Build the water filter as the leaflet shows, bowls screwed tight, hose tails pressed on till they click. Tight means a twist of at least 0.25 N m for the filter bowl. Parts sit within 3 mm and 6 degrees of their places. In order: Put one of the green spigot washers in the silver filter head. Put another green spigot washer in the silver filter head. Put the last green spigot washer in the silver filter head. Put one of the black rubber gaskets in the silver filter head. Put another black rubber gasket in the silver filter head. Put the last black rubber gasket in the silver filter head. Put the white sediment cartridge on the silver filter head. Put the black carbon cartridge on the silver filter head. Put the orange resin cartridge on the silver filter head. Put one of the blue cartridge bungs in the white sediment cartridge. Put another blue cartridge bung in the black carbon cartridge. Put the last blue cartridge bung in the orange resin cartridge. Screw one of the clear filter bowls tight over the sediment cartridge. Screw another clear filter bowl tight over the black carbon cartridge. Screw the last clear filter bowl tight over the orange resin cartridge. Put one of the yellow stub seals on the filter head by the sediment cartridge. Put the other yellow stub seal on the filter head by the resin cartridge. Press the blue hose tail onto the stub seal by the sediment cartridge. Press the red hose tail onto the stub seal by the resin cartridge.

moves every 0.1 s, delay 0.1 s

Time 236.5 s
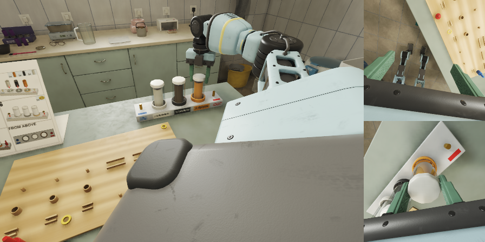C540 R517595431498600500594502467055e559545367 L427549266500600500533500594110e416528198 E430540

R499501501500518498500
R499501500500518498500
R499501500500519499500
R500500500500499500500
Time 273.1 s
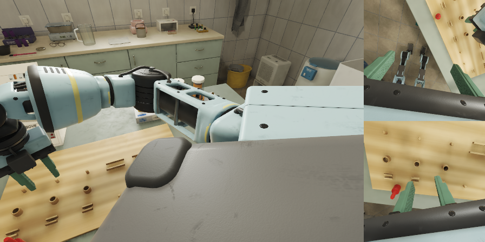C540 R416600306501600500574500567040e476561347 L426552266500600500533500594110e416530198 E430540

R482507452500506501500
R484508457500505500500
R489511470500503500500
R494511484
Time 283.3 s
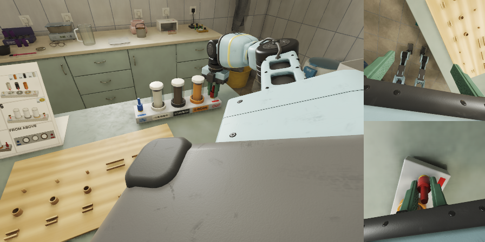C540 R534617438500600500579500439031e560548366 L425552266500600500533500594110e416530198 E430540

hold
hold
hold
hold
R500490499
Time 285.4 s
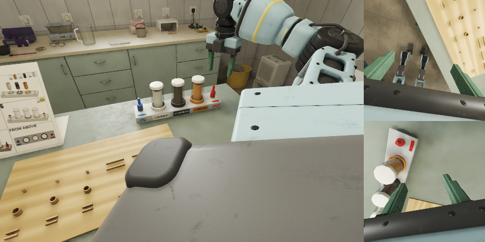C540 R534577412500600500579500439070e581540354 L426552266500600500533500594110e416530198 E430540

hold
hold
hold
hold
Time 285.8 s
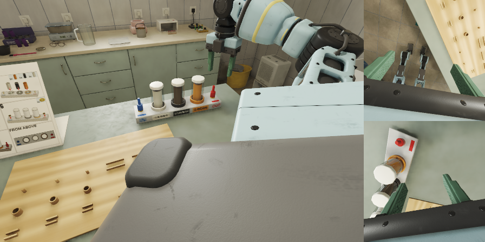C540 R534577412500600500579500439070e581540355 L426552266500600500533500594110e416530198 E430540

hold
hold
hold
hold
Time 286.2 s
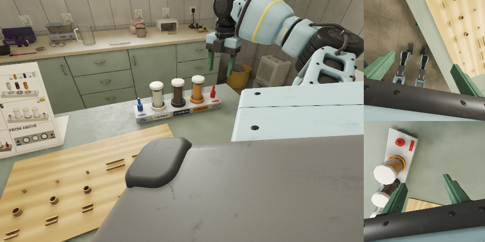C540 R534577413500600500579500439070e581540355 L426552266500600500533500594110e416530198 E430540

done
